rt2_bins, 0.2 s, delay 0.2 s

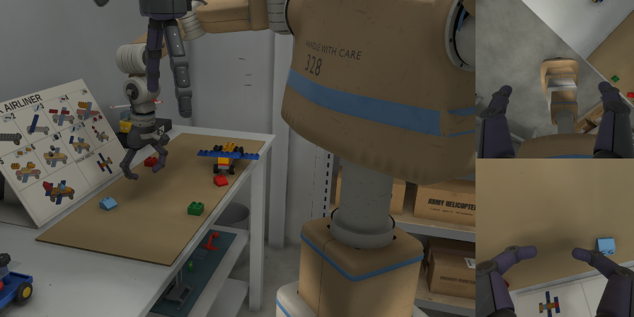R 337 -457 864, 2 -7 -100, 91 41 0, 47, tips 0 -32 130, 0 31 131. L 408 45 1195, 0 0 -100, 0 -100 0, 126, tips 0 75 146, 0 -74 147. Base. Camera 564 601 1326, -39 -84 -36, -91 42 0

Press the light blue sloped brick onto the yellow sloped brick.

0 156 134 123 125 127 135 161 128 128 128 128 128 128 128 128 128 128 128 128 0 128 128 128 128 128 128 128 128 128
